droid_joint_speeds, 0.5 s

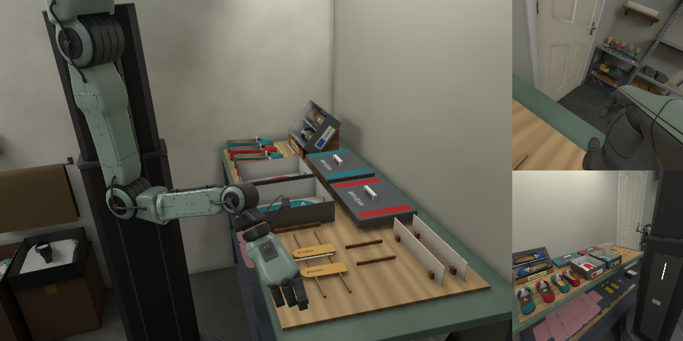R joints -49 -4 109 -20 -69 53, 437 340 108, 2 24 -97, 100 2 3, 29, tips 22 23 129, 22 89 131, 8 52 89, -13 49 79. Torso joints 767. Base. Camera 1120 92 767, -88 23 -41, 29 96 -7

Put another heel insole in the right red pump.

[0.21, 0.02, -0.07, 0.88, 0.15, -1.48, 0.75, 0.000, 0.000, 0.000, 0.000, 0.000, 0.000, 0.000, 0.000, 0.000, 0.000, 0.000, 0.000, 0.000, 0.000, 0.000, 0.000]
